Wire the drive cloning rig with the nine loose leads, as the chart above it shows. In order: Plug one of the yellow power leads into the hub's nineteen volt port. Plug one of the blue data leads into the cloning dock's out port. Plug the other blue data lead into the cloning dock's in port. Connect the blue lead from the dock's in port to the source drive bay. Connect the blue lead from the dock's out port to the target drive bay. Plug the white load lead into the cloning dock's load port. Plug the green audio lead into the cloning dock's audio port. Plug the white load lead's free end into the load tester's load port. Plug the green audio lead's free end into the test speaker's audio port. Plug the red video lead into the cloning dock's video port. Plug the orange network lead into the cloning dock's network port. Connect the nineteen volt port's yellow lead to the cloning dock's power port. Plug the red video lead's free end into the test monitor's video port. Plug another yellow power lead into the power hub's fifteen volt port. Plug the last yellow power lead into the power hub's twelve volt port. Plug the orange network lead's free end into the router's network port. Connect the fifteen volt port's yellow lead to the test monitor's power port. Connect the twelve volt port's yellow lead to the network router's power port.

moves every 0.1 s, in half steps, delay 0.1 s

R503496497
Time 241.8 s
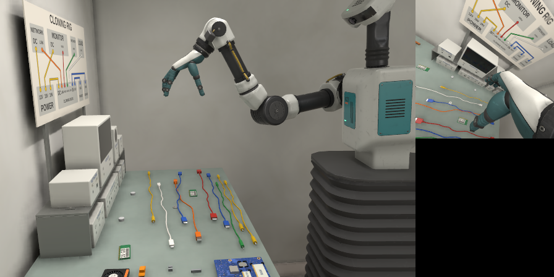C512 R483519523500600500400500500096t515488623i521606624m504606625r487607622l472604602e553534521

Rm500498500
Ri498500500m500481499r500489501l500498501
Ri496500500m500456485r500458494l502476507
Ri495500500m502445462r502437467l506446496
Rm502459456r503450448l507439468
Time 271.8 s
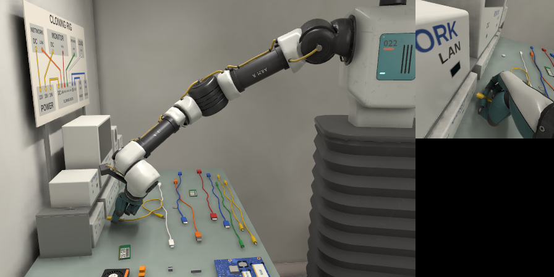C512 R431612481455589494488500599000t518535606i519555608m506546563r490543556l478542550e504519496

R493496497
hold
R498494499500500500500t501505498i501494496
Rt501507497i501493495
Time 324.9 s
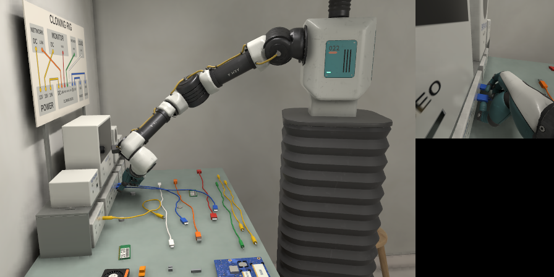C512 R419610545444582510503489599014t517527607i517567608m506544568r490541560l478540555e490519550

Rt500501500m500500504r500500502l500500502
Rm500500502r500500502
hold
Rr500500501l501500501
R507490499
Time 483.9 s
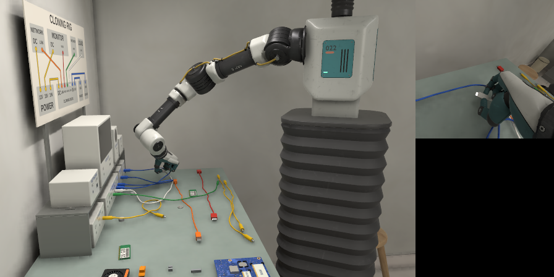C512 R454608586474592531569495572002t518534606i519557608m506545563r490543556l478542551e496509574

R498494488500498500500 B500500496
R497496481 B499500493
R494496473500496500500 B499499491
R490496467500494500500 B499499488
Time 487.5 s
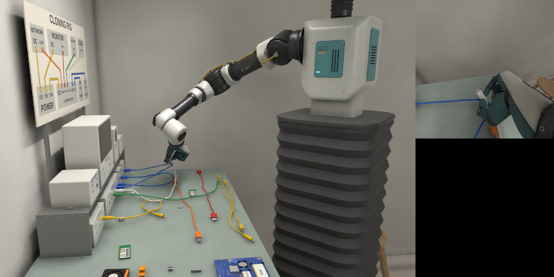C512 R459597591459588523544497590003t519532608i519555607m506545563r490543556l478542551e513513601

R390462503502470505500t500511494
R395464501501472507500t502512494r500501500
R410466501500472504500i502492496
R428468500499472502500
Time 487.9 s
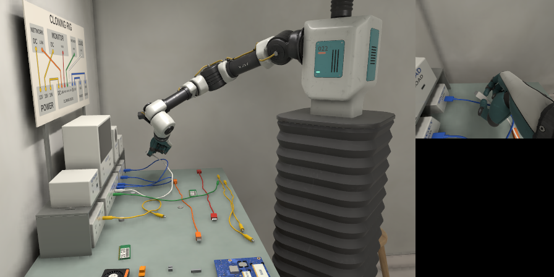C512 R439590592452587515525497597002t517533608i519555607m506545562r490543556l478542551e509508599

R444470500500472500500
R454472500500472500500t502511494
R458472502500472500500t501508495i499495497
R461474500501472498500t501506496i499497498
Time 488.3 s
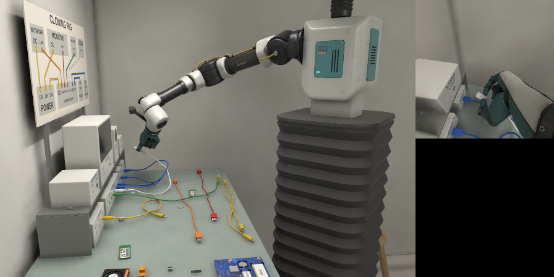C512 R427585592450587505506497600002t518533608i520555607m506545562r490543556l478542551e507504598

R465476500501474498500m500500501
R470478500501478498500
R480482500500484500500
hold
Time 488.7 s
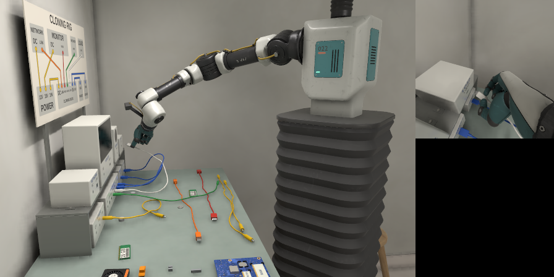C512 R420582592451587498490497599002t518533607i519556607m506545563r490543556l478542551e505498598

hold
hold
Rt502505497
hold
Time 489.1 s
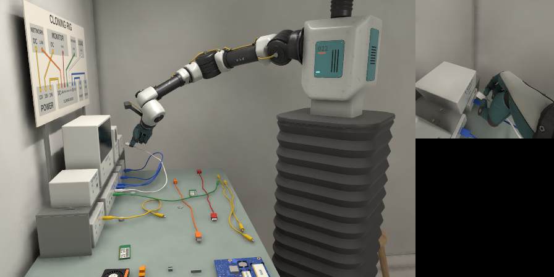C512 R420581591451587497488497599002t518533607i519556607m506545563r490543556l478542551e504496598

hold
hold
hold
R504496502
hold
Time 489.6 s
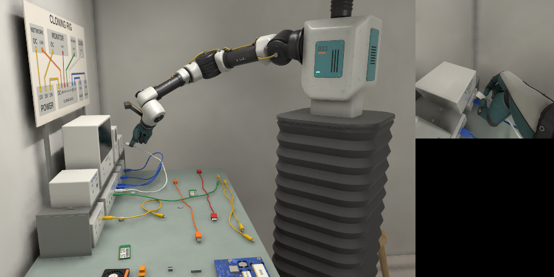C512 R420581591451587497488497599002t518533607i519556607m506545563r490543556l478542551e504496598

hold
hold
R514500497499508497500
R525504498500518496500
R537510494501530494500
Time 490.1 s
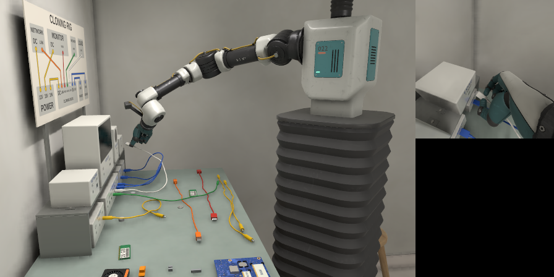C512 R420582592452587497489497599002t518533607i519556607m506545563r490543556l478542551e504496598

R544514495501536494500
R547520492499542493500
R545524491499544493500t502506497i501495497
R541528490499544493500t501505498i500496498
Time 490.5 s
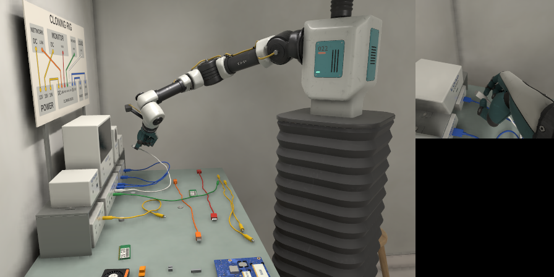C512 R428585592456589507512498599002t518533607i519556607m506545563r490543556l478542551e506505597

R540530489499542493500
R536532487499542493500
R532532486499538493500
R524526489499532493500
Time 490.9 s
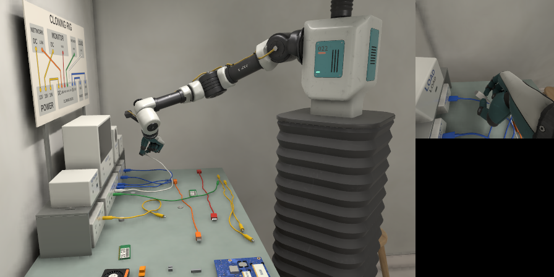C512 R435591590464592518540498592002t519533608i519556607m506545563r490543556l478542551e508517591

R518516493500522496500
R511506496501512498500
hold
hold
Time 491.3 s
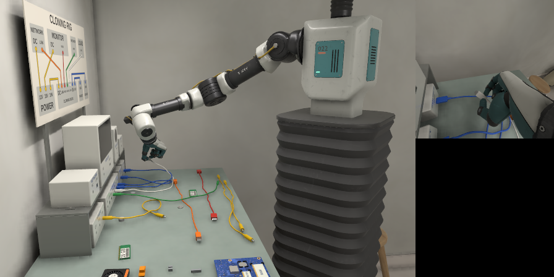C512 R439596589471593523554497584002t519533608i519556607m506545563r490543556l478542551e507523585

R503498499
R503506499e499510497
R503522499e499526497
R503540499e499544497
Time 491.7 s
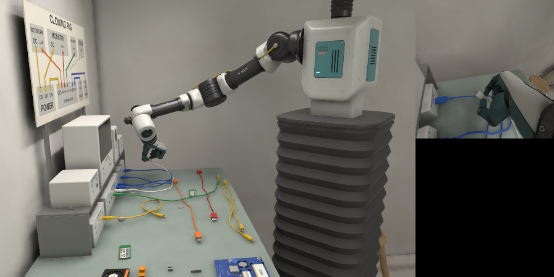C512 R439597589471593523554496584002t519533608i519556607m506545563r490543556l478542551e507524585

R503552499e498554495
R503554499e499556493
R501546498e497548497
R501540498e496546498
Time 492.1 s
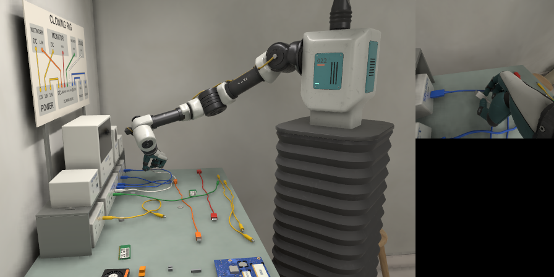C512 R440608589471593523554496584002t519533608i519556607m506545563r490543556l478542551e507533584

R501532498t499506497e496540505
R503518499e495528507
R503502499
hold
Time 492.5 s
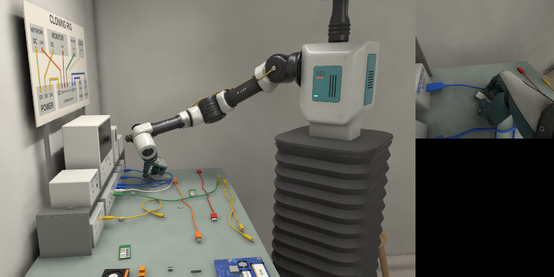C512 R439614589471593523554496584002t518533608i519556607m506545563r490543556l478542551e507541585

hold
hold
hold
R499500497499490502500
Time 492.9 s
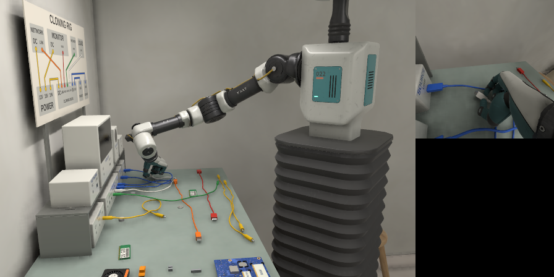C512 R439614589471593523554496584002t518533607i519556607m506545563r490543556l478542551e507540586

R496502498497478501500
R494502499497468501500
R492500499497466501500
R493500497497464501500
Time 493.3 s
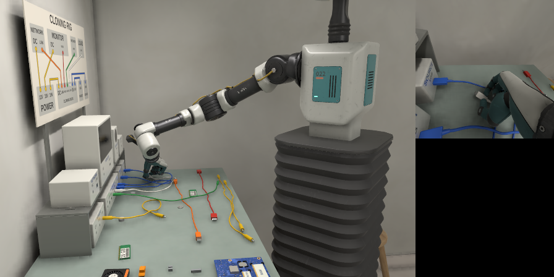C512 R438614588467593517541498591002t518533607i519556607m506545563r490543556l478542551e508539589

R493502497497464501500
R493502497499464502500
R491502496497464501500
R493500497497468501500
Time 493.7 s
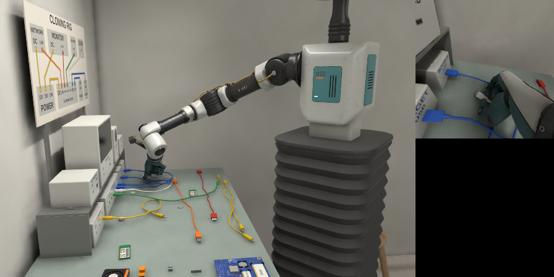C512 R436615588463593508518499598002t518533607i519556607m506545563r490543556l478542551e509534594

R494500498498472499500
hold
R501498498500494500500
R501496498
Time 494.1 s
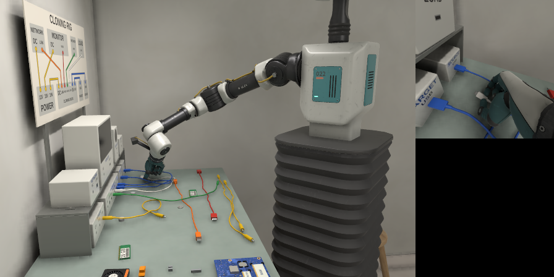C512 R435616587463593501502500600002t518533607i519556607m506545563r490543556l478542551e509530597

hold
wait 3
R500498500
hold
hold
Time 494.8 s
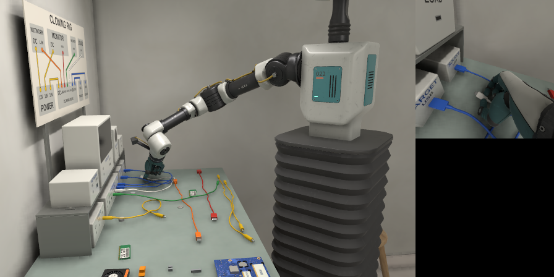C512 R435616587463593501503500600002t518533607i519556607m506545563r490543556l478542551e509530597

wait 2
R503500499
R503504499
R503506499
R503496499t500506497
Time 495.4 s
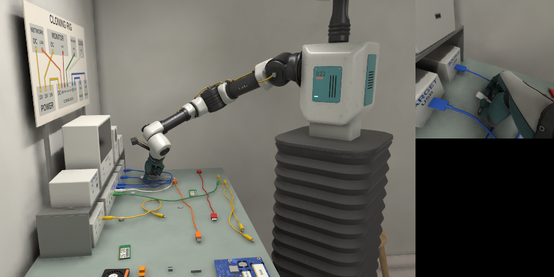C512 R434617587463593501503500600002t518533607i519556607m506545563r490543556l478542551e509531597

Ri501495498
hold
Rm500500499
hold
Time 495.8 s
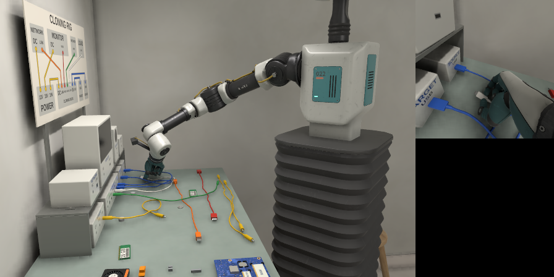C512 R435617587463593501503500600002t518533607i519556607m506545563r490543556l478542551e509530597

hold
Ri500496499
Rt500503498i500499499m500500502r500499501l500500501
Rt500498499i500505500m500498507r500498505l501498505
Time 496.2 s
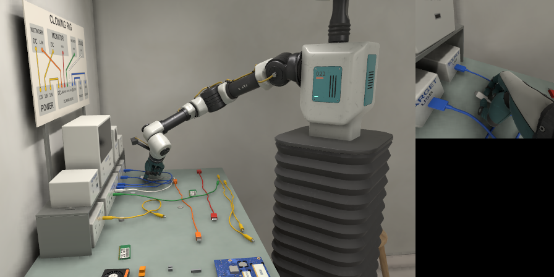C512 R435617587463593501503500600002t518534607i519556608m506545562r490543556l478542551e509530597

Rt500494499i499510500m500499507r500499506
Rt500493500i499510500m500500505r500499504l501498506
Rm500500506r500500502
Rm500500505r500500502l500500503
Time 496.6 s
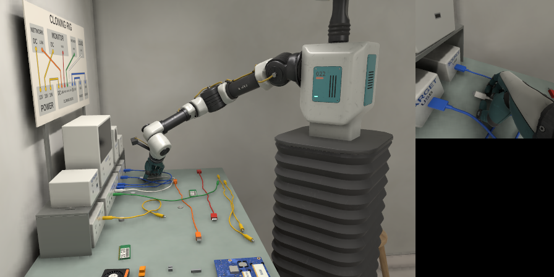C512 R435617587463593501503500600012t518528606i518566607m506544570r490541562l479539557e509530597

hold
Rr500500502
hold
Rr500499501
Rr500499501
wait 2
R500496500503492499500r500500501
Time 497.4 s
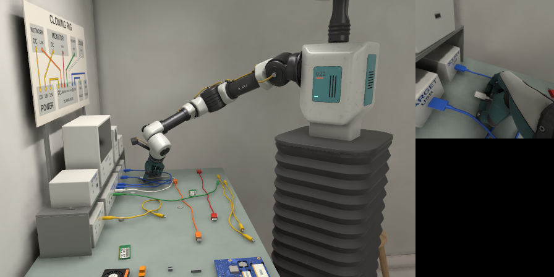C512 R435617587463593501502500600014t518527607i518567607m506544574r490540565l479539559e509530597

R497496501506486496500
R496498500509482495500
R497500501508484497500
R500504500
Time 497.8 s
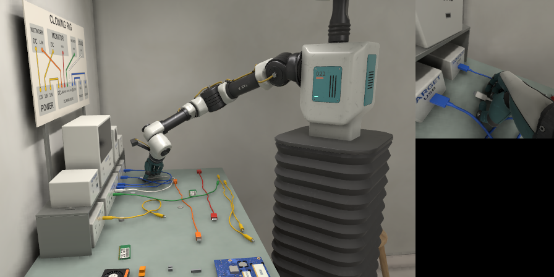C512 R434617587465594501494496600014t518527607i518567607m506544574r490540566l479539559e509530597

R500506500
R501506498
hold
Rt499500501
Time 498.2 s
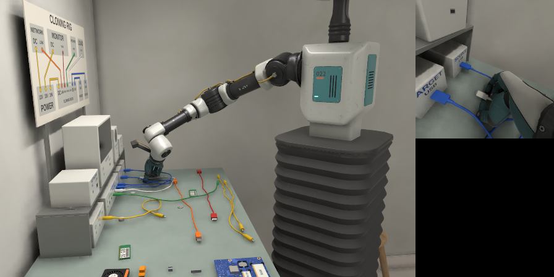C512 R434618588465594501491495599013t518527606i518567607m506544574r490540566l479539559e510532597

Rt499504501i500496501
hold
Ri500495500
Rt500503500i501495500
Rt500503500i501495500
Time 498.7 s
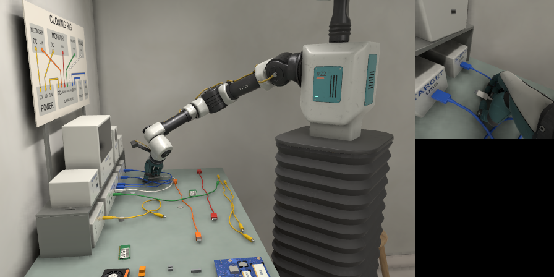C512 R434618587465594501491496599009t517529606i518563608m506544574r490540566l479539559e510532597

Rt500503500i501495500
Rt500498501i501495500
Ri500495500
Ri500495500
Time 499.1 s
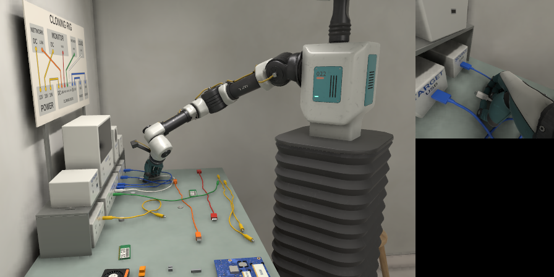C512 R433618587465594501491496599005t518530606i519557608m506544574r490540566l479539559e510532597

Ri500495499
Ri501495499
Ri501495499
Rt499501500i500499499
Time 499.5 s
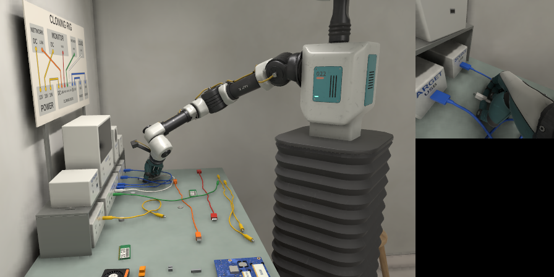C512 R434618588465594501491495599004t518529606i519551608m506544574r490540566l479539559e510532597

Rt500505499i501497498m500500499r500500499l500500499
Rt500509498i501494496m500500497r500500497l500500497
Rt501510497i502492495
Rt500509496i501490494m500500497r500500497
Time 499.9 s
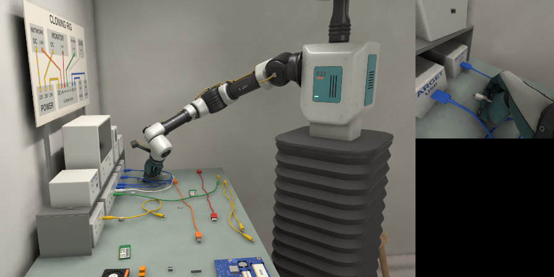C512 R433618587465594501491496599000t518532606i520551608m506544573r490540565l479539558e510532597

Rt500509495m500500497r500500497l501501498
Rt500509495i502489493m500500497l501501498
Rt500509495m500500497r500500497l501501498
Rm500500497r500500497l500500498
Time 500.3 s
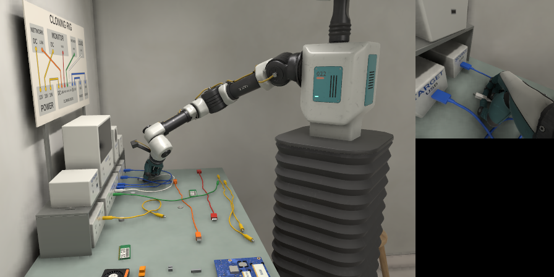C512 R434618587465594501491496599000t518533607i520552608m506544569r490540561l479540555e510532597

hold
R501496498500500500500m500500497r500501497l500500498
hold
hold
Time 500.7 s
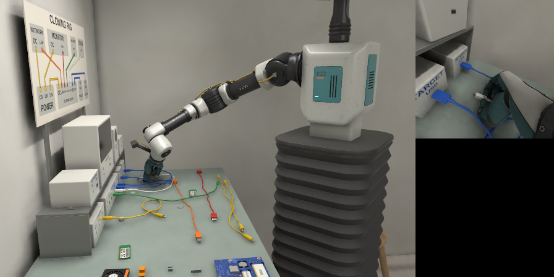C512 R434618587465594501491496599000t518533607i520552609m507544566r491541558l479540553e510532597

R503498499i502488492m500501498r499501499l500501499
R503496499
hold
hold
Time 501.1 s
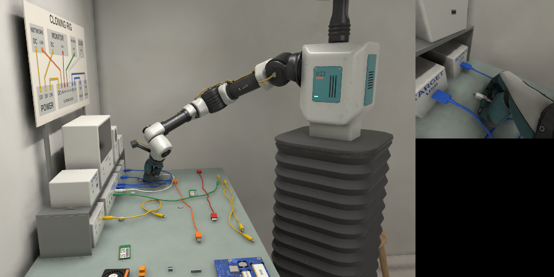C512 R433618587465594501491496599000t518533607i519552609m507545563r490542557l478541551e510531597

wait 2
Rt500508495i502490493m500500501r500501500
Rt500502499i501500497m500498503r500500502l501499503
Rt500496500i499512499m500500506r500498506l501498507
R501496498t499493500i498515500m500499508r500499505
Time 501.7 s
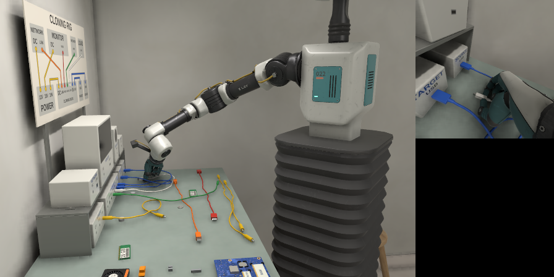C512 R434618587465594501491496599000t518534607i520553608m507544565r490542558l479541553e510531597

Rt499491500i497515500m500499507l500499503
Rt499493500i498508500m500500505r500500502l500500502
Ri499502500r500500502l500500502
Ri500499500r500500502
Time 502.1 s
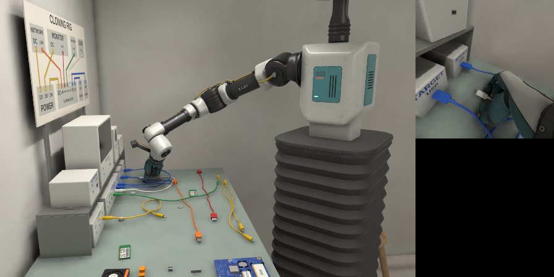C512 R433618587465594501491496599016t517525606i517569608m507543573r490541563l479539558e510531597

R500494500r500500502
R496492500
R492490503503500499500t500501500
R493492506t500502500r500499501
R499494508
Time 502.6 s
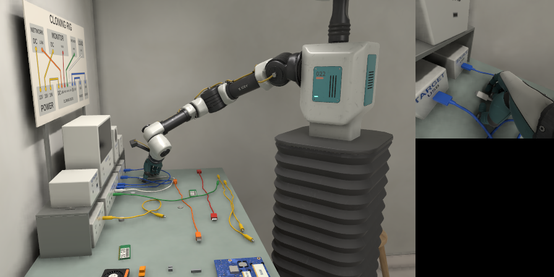C512 R432617587465594501491495599017t517524607i517568608m507544574r490541565l479539560e509531597

R501496509
R501496509t500501500
R501496509
R501496509
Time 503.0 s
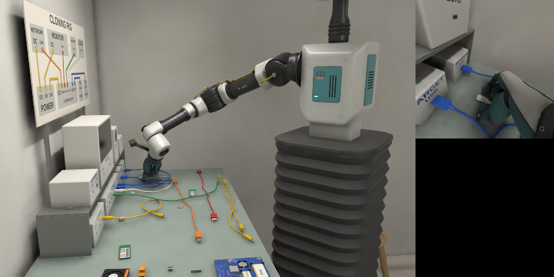C512 R432617589466594502491495599015t517526607i517568608m507544574r490540566l479539560e509531597

R501496509
R502496505
R507492499
R510492491
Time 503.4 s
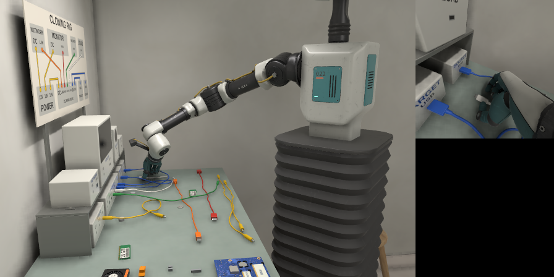C512 R432617591466594502491495599014t517526607i517568608m507544574r490540566l479539560e509530597

R512492488
R510494487
R506494492
hold
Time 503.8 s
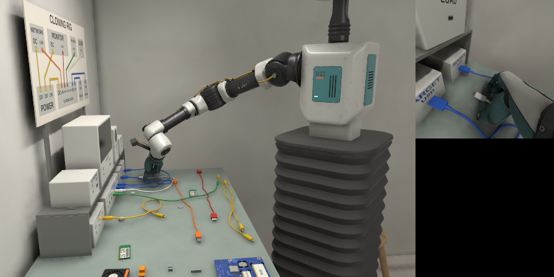C512 R433616589466594502491495599014t517526607i517568608m507544574r490540566l479539560e509529598

hold
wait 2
R501496498499502502500t500501499i500498499
R498498499498506504500t501504498i501496498m500500499r500501498l500500499
R498500499498508506500t500501500i500498500m499500500r500501500l501500500
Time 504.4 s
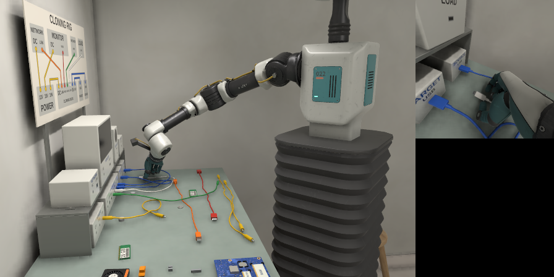C512 R433616589465594502492495600013t517527606i517567607m507544574r490540566l479539560e509529598

R496502498498508506500t500504499i500496499m500500499r500500499l500500498
R498504499498506504500t500500501i500500501m500500501r500500501l500500501
R500506500t501504499i501496499m500500499r500500499l500500499
R503504499t500500501i500499500m500500501r500500501l500500501
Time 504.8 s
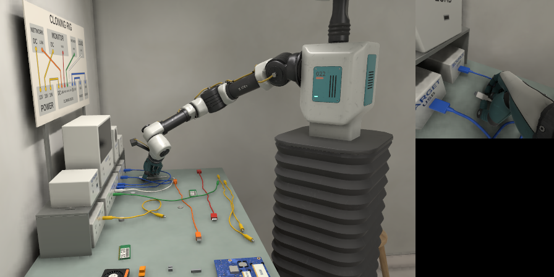C512 R432617589463593502497496600009t517530606i518564607m506544573r490540565l479539559e509531597

R503504499502500501500t500499501i500501501
R503504499
R503496499500500500500
hold
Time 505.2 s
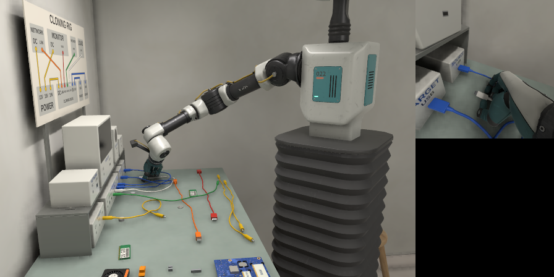C512 R432618589462592503497496600008t518531606i518564608m506544574r490540566l478539560e510533597

Rt499498501
hold
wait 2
Rt500503500i500496500
Rt500505500i500495500
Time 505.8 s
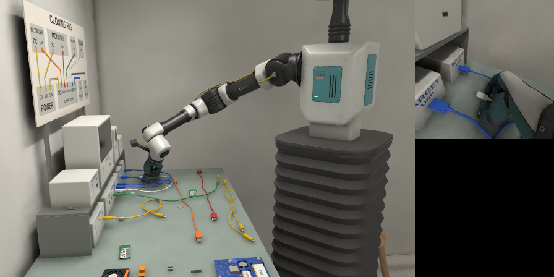C512 R432618589462593502497496600009t518530606i518564608m506544574r490540566l478539560e510532597

Ri501495500
Ri501495500
Rt500498499i500499499
R500498500t500503498i500495497m500500499r500500499l501500499
